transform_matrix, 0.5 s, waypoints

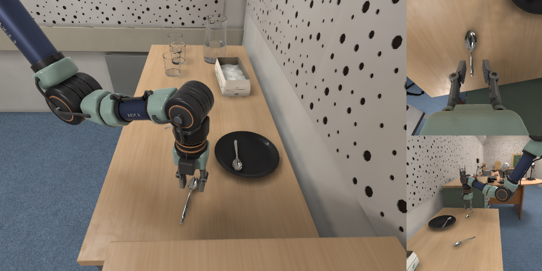R 417 -194 796, 1 1 -100, 97 -23 1, 35. Base. Camera 424 -544 1274, 4 74 -67, 100 -3 2
matrix: 0.231 0.973 0.009 0.417 0.973 -0.231 0.006 -0.194 0.008 0.007 -1.000 0.796; gripper: 0.035
base: 0.000 0.000 0.000

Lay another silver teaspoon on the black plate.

matrix: 0.237 0.972 0.001 0.405 0.972 -0.237 0.002 -0.208 0.002 0.000 -1.000 0.780
